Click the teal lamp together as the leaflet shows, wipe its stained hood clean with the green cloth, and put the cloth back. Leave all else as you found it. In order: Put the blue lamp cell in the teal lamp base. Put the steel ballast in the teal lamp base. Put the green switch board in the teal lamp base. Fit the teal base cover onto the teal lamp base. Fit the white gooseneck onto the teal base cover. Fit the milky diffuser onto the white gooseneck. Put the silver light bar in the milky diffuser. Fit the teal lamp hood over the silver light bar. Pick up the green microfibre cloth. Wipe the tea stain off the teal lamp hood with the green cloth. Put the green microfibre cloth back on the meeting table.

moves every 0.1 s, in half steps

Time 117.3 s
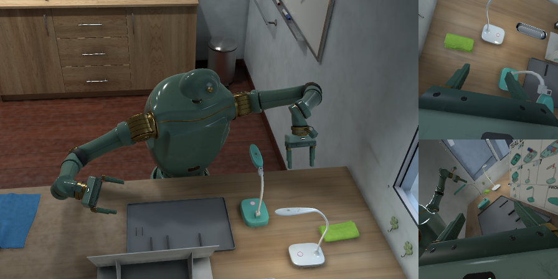C539 R429827555599507489487540409110e372845630 L605809585509588454402499480079e622780675

L589552471
L586554472499498498500
L585558470
L581560472
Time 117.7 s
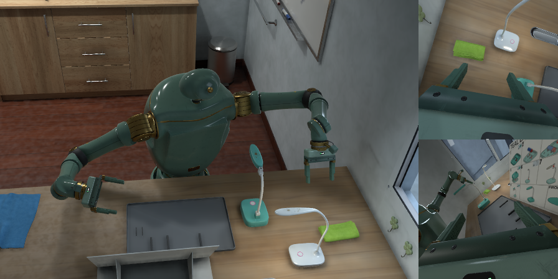C539 R429827555599507489487540409110e372845630 L624821578509588454402500479088e624787674

L577564473
L575570473500498500500
L572576475
L566580477
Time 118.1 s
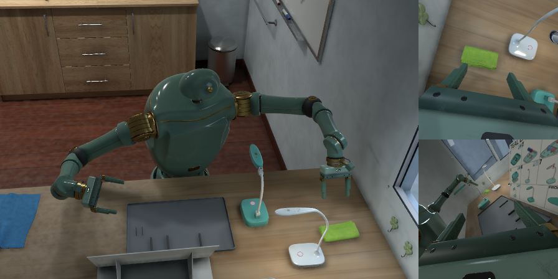C539 R429827555599507489487540409110e372845630 L641837573509589455402500479088e624794668

L557586480
L545586482
L528578488
L513562495
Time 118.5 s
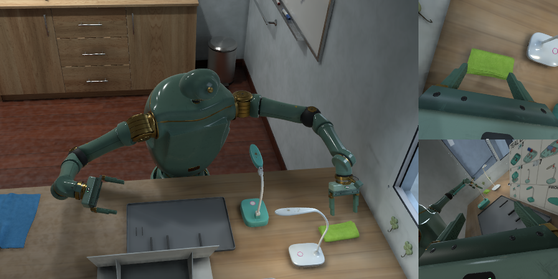C539 R429827555599507489487540410110e372845630 L651855569510589454402500479088e623803662

L504534499
hold
hold
hold
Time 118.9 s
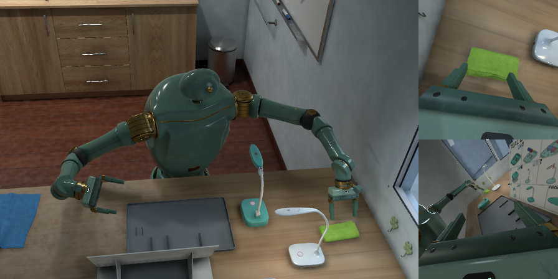C539 R429827555599507489487540409110e372845630 L652859569510588454402500479088e623805662

hold
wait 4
L493514487
L486530473
L484536467
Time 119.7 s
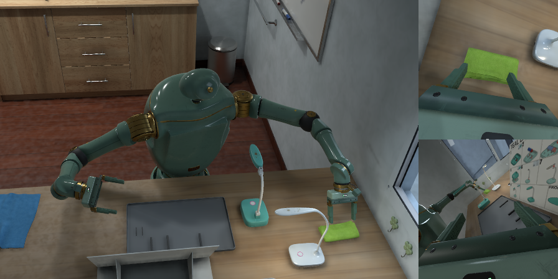C539 R429827555599507489487540409110e372845630 L650863566510588454402500479088e622807658

L488534472
L492530484e492508477
L495524493
L499522498
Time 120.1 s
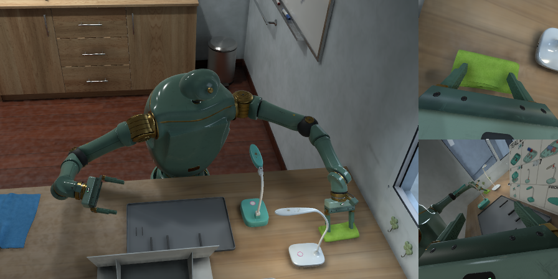C539 R429827555599507489487540410110e372845630 L649870561510588454402500479088e620809654

L500522500
hold
L499506503
hold
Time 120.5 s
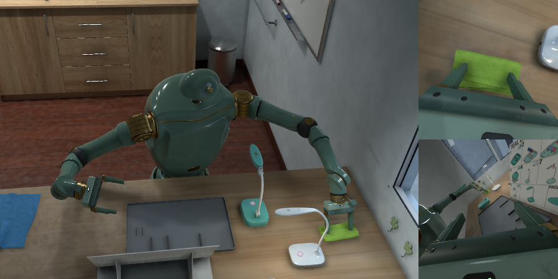C539 R429827555599507489487540409110e372845630 L649872561511588454402501479088e620810653

hold
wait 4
L500506500501500502490
L500506500501500502490
L500506500503500501490
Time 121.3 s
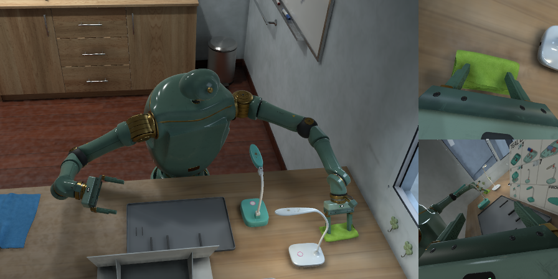C539 R429827555599507489487540409110e372845630 L649872561510588453402500479078e619811653

L500506500502500499490
L501506502500500500490
L501506502500500500490
L503506501502500499490
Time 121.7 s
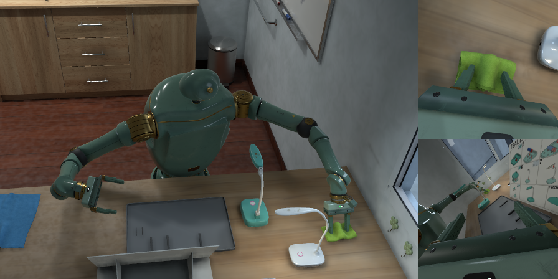C539 R429827555599507489487540409110e372845630 L649872561510588453402500479059e619811653

L501506502502500499490
L501506502500498500490
L501506502501498502490
L501508502503500501490
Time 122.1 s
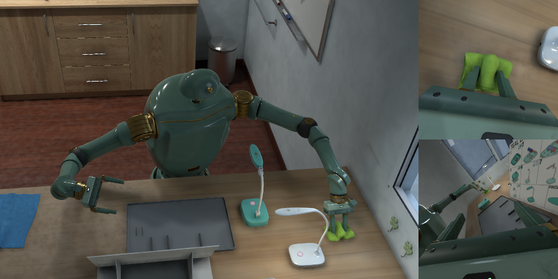C539 R429827555599507489487540409110e372845630 L649872561510588454402500478040e619811653

L500506500502500499490
L500506500502500499490
L503508501500500500490
L503506501500500500490
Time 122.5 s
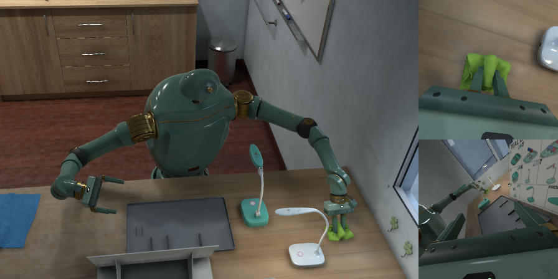C539 R429827555599507489487540409110e372845630 L649872561511588454402500478022e619811653

L501506502503500501490
L501508502503500501491
L501508502500500500492
L501508504500500500492
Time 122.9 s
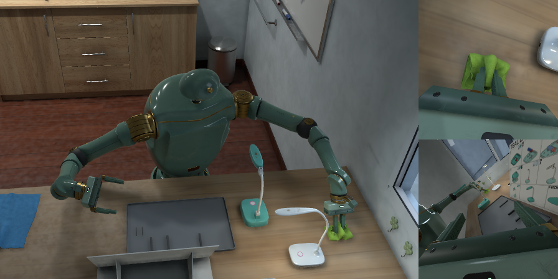C539 R429827555599507489487540409110e372845630 L649872561510588453402500478014e619811653

L501508504502500499493
L501508502502500499493
hold
hold
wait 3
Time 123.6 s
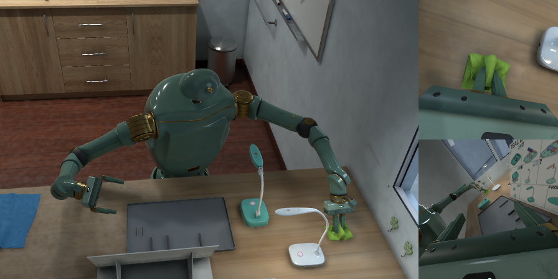C539 R429827555599507489487540409110e372845630 L649872561511588453402500479014e619811653

R524500496500500500487 L501482504
R552500490500500500474 L501452504
R574498487 L498420505
R586500487500500500487 L491400510
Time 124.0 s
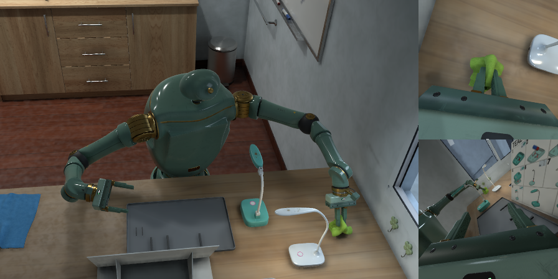C539 R442827553599507489487540409072e373846626 L648859562511588454402500478013e620806655

R595500488 L482396521
R600500488501500502487 L471400533
R600502490501498504500 L464404542
R599502493502496506487 L455410548503502501500
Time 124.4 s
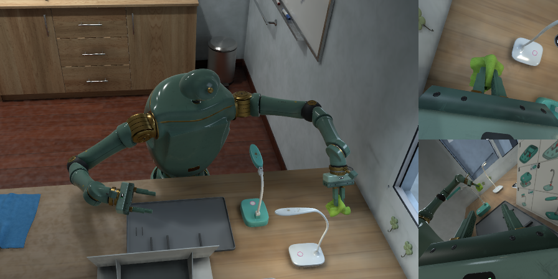C539 R464827550599509492488541409046e374845616 L641838569511588454402500478013e623795663

R600502495503496509500 L448416552
R601504496504494511500 L445420555
R598504502502492512500e525460419 L443426556500502500500
R593504505501492515500e539478423 L440432553
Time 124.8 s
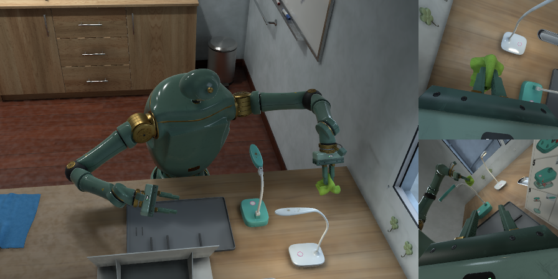C539 R486828549598518498491542410045e378836598 L629821581510588454402501480013e624788675

R593506510499492515500 L434434553503502501500
R596506513500490517500 L427436553
R598504519498488518500 L422438551501502502500
R597506523495486521500 L419442546501504502500e491470518
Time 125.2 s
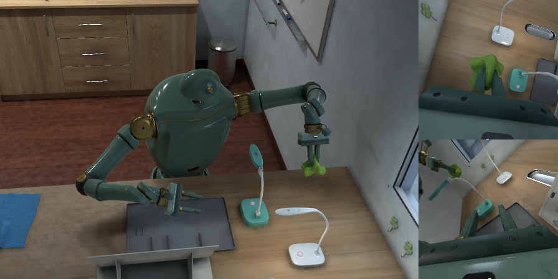C539 R508830552595531507494540409045e392836581 L613807591509588454402500481013e624783682

R596506526493486522500 L413444541e489466510
R595506528490486520500 L410446538e487466500
R593506531488484519500 L405450531503502501500e483460489
R592506533486484520500 L401454526503504501500
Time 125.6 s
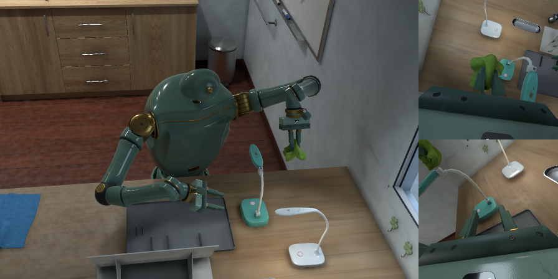C539 R529831558588546515500532405045e414835568 L593795599509589454402500482013e621775683

R591506536481484519500 L397458521501504502500e482468468
R592506538479482518500 L394464518e481470458
R589508537478482516500 L393474514501504502500e474464456
R585506536477482512500 L394480512
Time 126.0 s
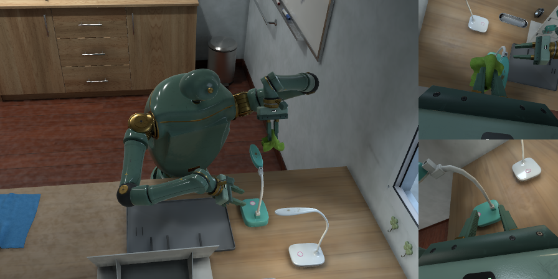C539 R550833566578559519510518402045e436828561 L571788603508589454401501484013e616767675

R571506532478484510500 L412498510
R555506523483488506500 L439516507501502502500
R532504512491494503500 L467516503
R510500505
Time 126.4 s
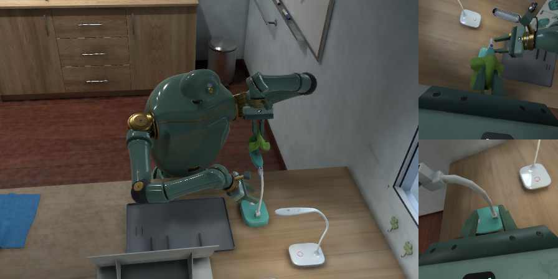C539 R560834570574565519517509402045e450823560 L560790603507589455401500484013e611763668

L496500501
hold
hold
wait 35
R503502501499500498491 L500500500
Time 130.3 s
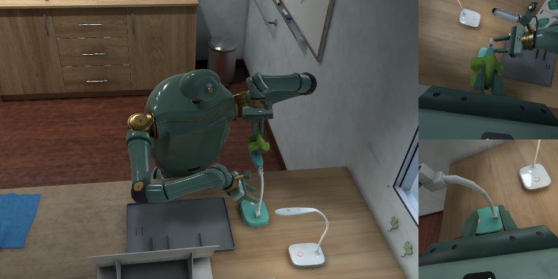C539 R560834570574564518517509402045e450823560 L560790604507589455401500484013e612763668

R512512498499502498500 L499508492498502501500
R521524495500504500490 L498518484
R525524498 L500522483498500501500
R522520503499500498494 L500522489
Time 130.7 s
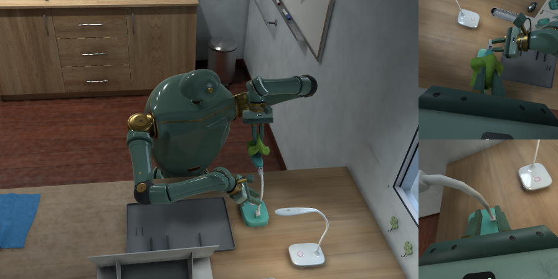C539 R564839569575564517515508402030e453825561 L560794600507589454401500485013e612765666

R521518505 L499520496
R519516506 L499520498498500501500
R515510505 L499522498
R507506502 L498520501
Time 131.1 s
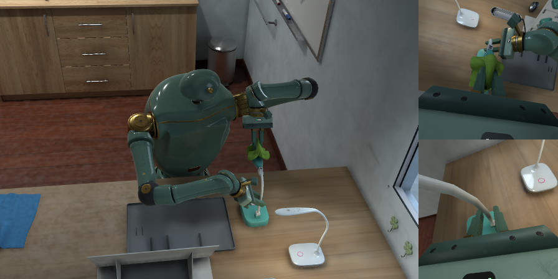C539 R568842570575564517516508402024e457827563 L560799600507588453401499485013e613768665

L499510503
R501498502500500500497 L499502503
hold
R499498503500500500480
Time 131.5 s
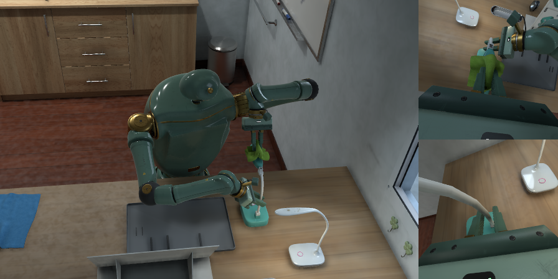C539 R568842570575564517516508402021e457827563 L560801600507588453401499484013e614768665

R498500501
hold
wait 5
L499500498
hold
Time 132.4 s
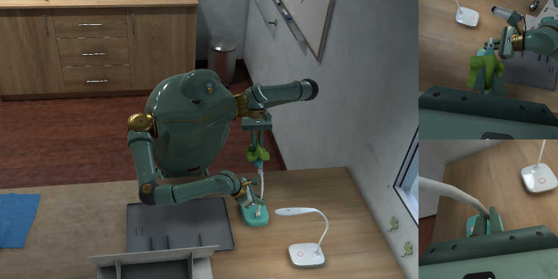C539 R568842571575564517516508402008e457827563 L560801599507588453401499484013e614768664

hold
L498498501
hold
L499500498
L502506489499500498500
L505508479501500497500
L505504473
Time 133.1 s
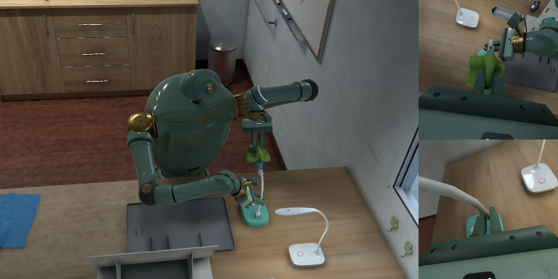C539 R568842570575563517516508402008e457827563 L561802597508588454401500484013e613769663

L503500478
L497500510
L492500543
L489500559
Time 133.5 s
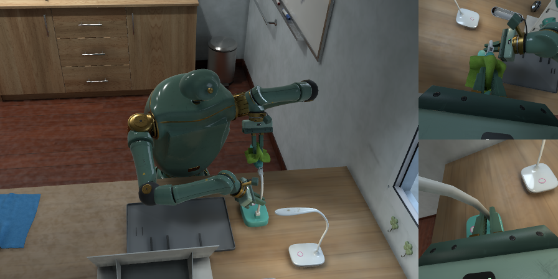C539 R568842571575564517516508402008e457827563 L560802599508588453401501484013e614769664

L489502553
L497502510
L506500462
L509500442
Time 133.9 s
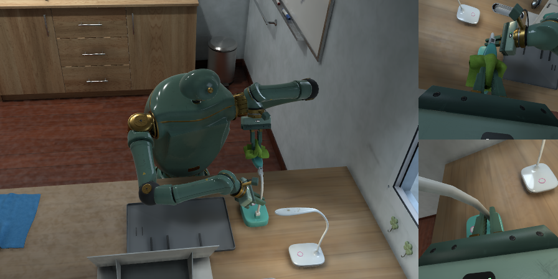C539 R568842570575564517516508402008e457827563 L560802601508588454401501484013e614769664

L509502448
L502502493
L492500537
L489500559
